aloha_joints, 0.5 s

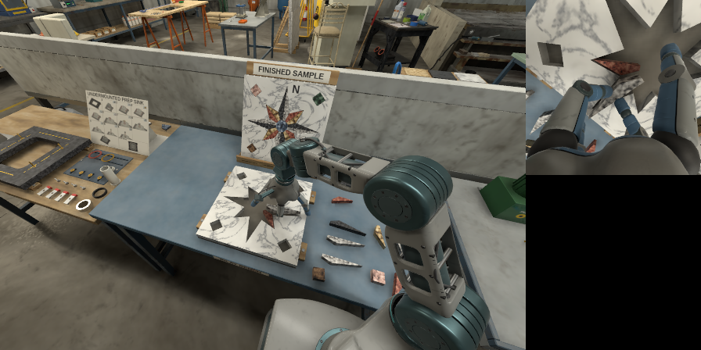R joints 42 -98 32 86 0 62 48, 433 250 68, 0 0 -100, 99 12 0, 12, tips 0 -15 157, 103 0 153, 0 16 157, -97 0 156. Torso joints 561. Base. Camera 16 188 693, 65 21 -73, 30 -95 0
[0.736, -1.702, 0.565, 1.502, -0.001, 1.078, 0.845, 0.07, 0.000, -0.015, 0.157, 0.103, 0.000, 0.153, 0.000, 0.016, 0.157, -0.097, 0.000, 0.156, 0.561, 0.000, 0.000, 0.000]

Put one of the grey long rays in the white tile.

[0.749, -1.715, 0.589, 1.483, 0.002, 1.065, 0.842, 0.00, 0.000, -0.005, 0.152, 0.098, 0.000, 0.155, 0.000, 0.003, 0.150, -0.097, 0.000, 0.156, 0.562, 0.000, 0.000, 0.000]
